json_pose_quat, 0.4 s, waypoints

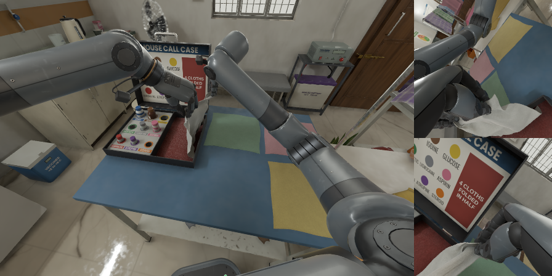R 693 -155 201, 5 14 -99, 98 -19 3, 0, tips 16 37 124, 24 48 124, 6 47 125, -14 43 56. L 529 -30 233, 31 -11 -94, 27 96 -2, 0, tips 17 -41 124, 24 -53 125, 6 -51 126, -14 -43 56. Base. Head -11 46. Camera 129 -17 521, 68 -14 -72, -20 -98 0
{"right": {"position": [0.693, -0.155, 0.201], "rotation": [0.037, -0.769, -0.635, -0.065], "gripper": 0.000, "thumb": [0.016, 0.037, 0.124], "index": [0.024, 0.048, 0.124], "middle": [0.006, 0.047, 0.125], "ring": [-0.014, 0.043, 0.056]}, "left": {"position": [0.529, -0.030, 0.233], "rotation": [0.163, 0.134, 0.977, -0.032], "gripper": 0.000, "thumb": [0.017, -0.041, 0.124], "index": [0.024, -0.053, 0.125], "middle": [0.006, -0.051, 0.126], "ring": [-0.014, -0.043, 0.056]}, "base": [0.000, 0.000, 0.000], "head": [-0.200, 0.799]}

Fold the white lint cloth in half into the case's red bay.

{"right": {"position": [0.696, -0.141, 0.172], "rotation": [0.036, -0.769, -0.635, -0.064], "thumb": [0.018, 0.056, 0.118], "index": [0.023, 0.041, 0.121], "middle": [0.006, 0.040, 0.121], "ring": [-0.013, 0.043, 0.056]}, "left": {"position": [0.533, -0.016, 0.216], "thumb": [0.019, -0.059, 0.117], "index": [0.023, -0.044, 0.122], "middle": [0.006, -0.040, 0.120], "ring": [-0.013, -0.042, 0.057]}}
